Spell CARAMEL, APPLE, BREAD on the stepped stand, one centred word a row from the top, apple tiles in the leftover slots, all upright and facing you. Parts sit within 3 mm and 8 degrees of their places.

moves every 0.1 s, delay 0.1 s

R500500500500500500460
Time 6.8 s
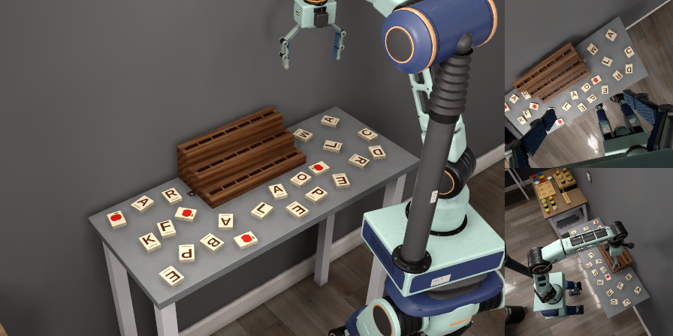C538 R541714646500600500594500534138e588647571

R500498500502501499460
R500494500504502498460
R499492502509503496460
R499493505516504494460
R500501511523502492460
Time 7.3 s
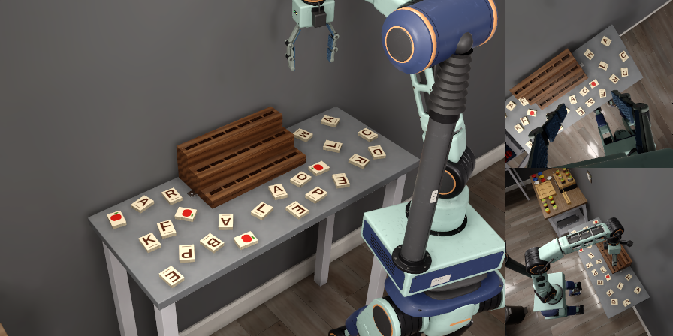C538 R541712646503600507595495531101e588647569

R501512520527499490467
R501526527526495492500
R501539531522490495500
R503548532517487498500
R504552531512486500500
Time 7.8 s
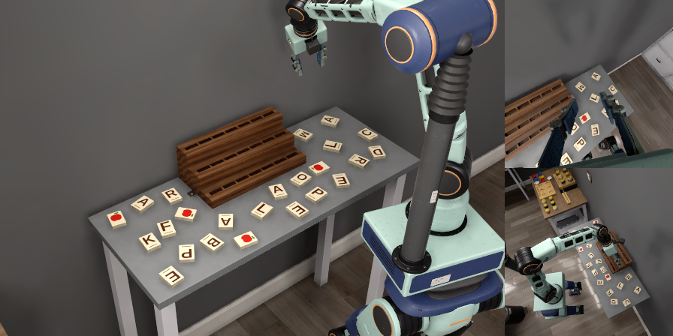C538 R541724659513584552590468529053e591644562

R505553528508486502500
R505555526506485504500
R505555525504485506500
R506556524502484507500
R506552520500484508500
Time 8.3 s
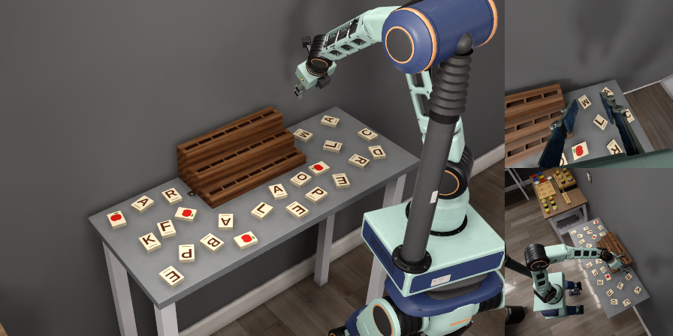C538 R543753674493577563582469548053e585647567

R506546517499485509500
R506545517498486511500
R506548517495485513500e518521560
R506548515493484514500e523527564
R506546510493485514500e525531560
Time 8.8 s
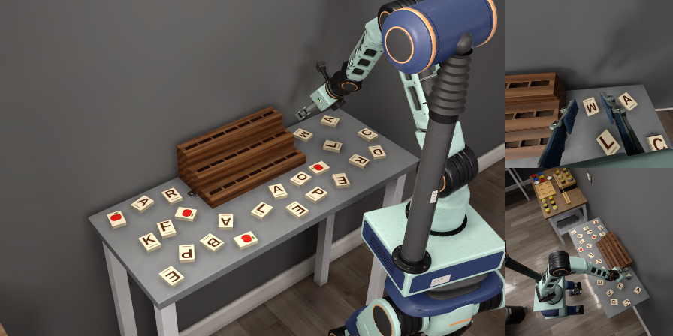C538 R545776683465575556571482568053e584656590

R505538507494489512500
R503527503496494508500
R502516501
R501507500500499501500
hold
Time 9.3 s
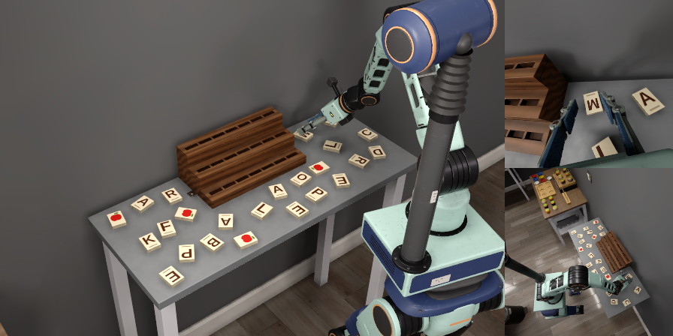C538 R546793686445572542560500580053e592668611

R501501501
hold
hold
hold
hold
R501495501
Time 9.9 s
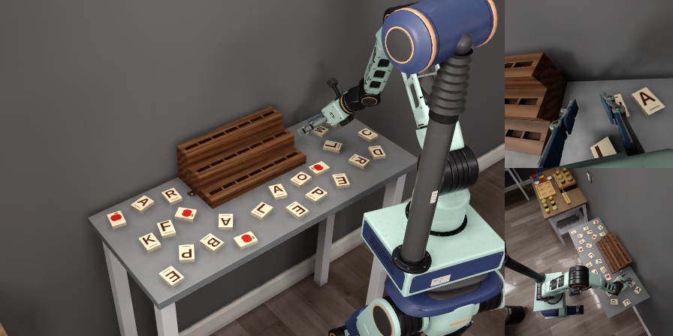C538 R547794686444572542560500580053e592669612

R505490503
R515488508
R525489514
R529496517500499500500
R526505515
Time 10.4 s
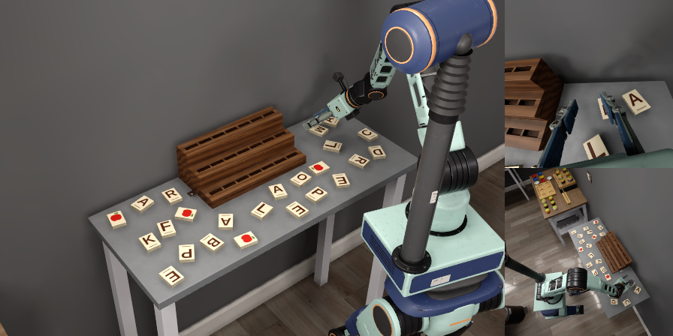C538 R553790689445572542560500580053e596667611

R515512509
R505512503
R501507500
R500502500
hold
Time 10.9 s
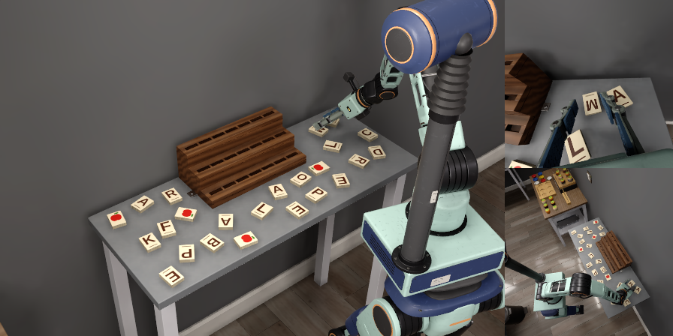C538 R560794693444572541559500581053e599671615

hold
hold
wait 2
R502506500
R503512500
R502515500500501500500
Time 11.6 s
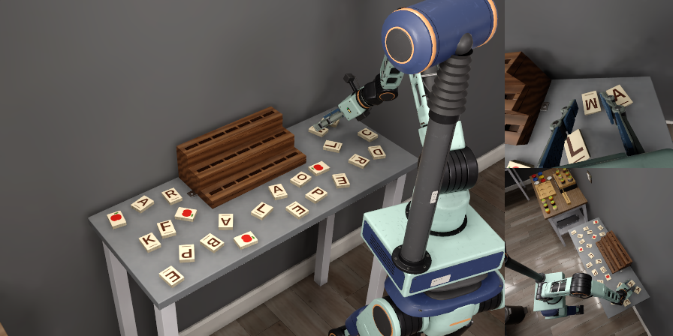C538 R560795693444572541559500581053e599671616

R500514500
R500511499
R500506500
R500503500
hold
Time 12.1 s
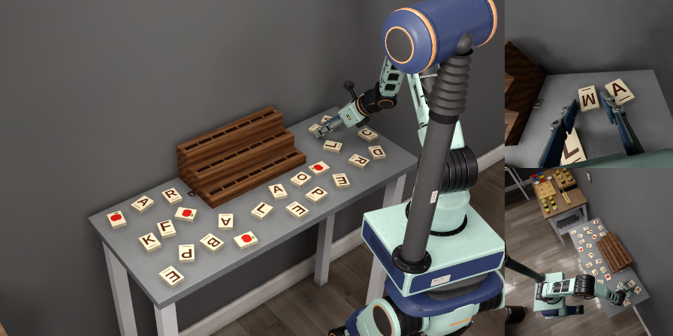C538 R561801693444572542560500580053e598675619

hold
R500500500500500500477
hold
hold
hold
hold
